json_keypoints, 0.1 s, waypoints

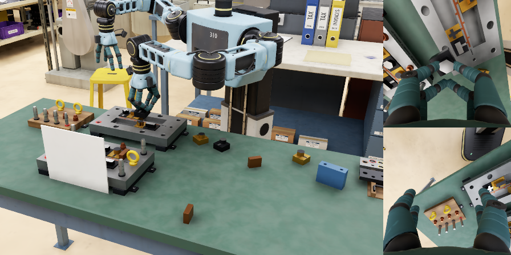R 303 -422 217, 0 0 -100, 0 100 0, 112, tips 19 -66 131, 19 66 131, -19 66 131, -19 -66 131. L 366 -44 162, -7 -2 -100, -100 -3 7, 17, tips 19 16 130, 19 -18 131, -19 -5 126, -19 5 126. Base. Camera 1051 1060 717, -56 -70 -44, -78 62 1
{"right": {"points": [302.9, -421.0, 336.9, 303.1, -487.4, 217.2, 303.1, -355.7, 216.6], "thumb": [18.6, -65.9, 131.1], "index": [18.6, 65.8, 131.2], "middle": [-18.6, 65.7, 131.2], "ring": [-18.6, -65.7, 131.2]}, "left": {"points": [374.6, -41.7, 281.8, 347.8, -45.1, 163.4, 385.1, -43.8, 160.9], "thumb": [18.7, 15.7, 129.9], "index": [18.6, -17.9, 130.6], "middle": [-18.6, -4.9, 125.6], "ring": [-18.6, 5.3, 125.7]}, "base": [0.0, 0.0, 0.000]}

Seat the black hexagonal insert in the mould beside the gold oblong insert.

{"right": {"points": [303.0, -420.5, 337.1, 303.3, -486.7, 217.3, 303.3, -355.0, 216.9], "thumb": [18.6, -65.8, 131.2], "index": [18.6, 65.7, 131.2]}, "left": {"points": [300.9, -133.2, 241.7, 280.1, -138.1, 123.0, 302.9, -138.2, 121.3], "thumb": [18.6, -8.1, 118.3], "index": [18.6, 18.0, 108.7], "middle": [-18.6, 15.4, 112.6], "ring": [-18.6, -14.6, 113.3]}, "base": [-0.1, -0.2, 0.000]}
